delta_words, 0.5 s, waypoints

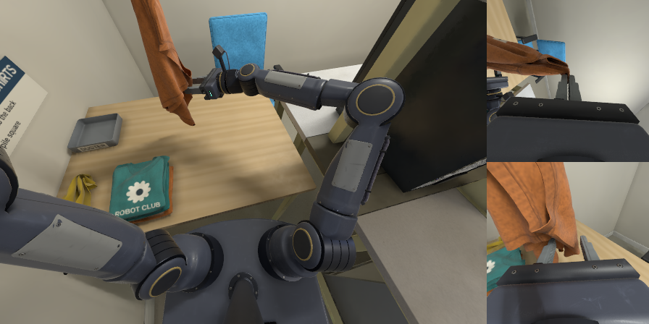R -183 342 529, -92 26 29, 30 0 96, 48. L -202 -3 483, -4 38 92, -2 -93 38, 3. Base. Head -5 58. Camera 586, 0 85 53, 100 0 0

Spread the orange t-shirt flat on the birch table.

R left 21 down 5 away 4 L right 0 tipaway 0 close 3 B500500500
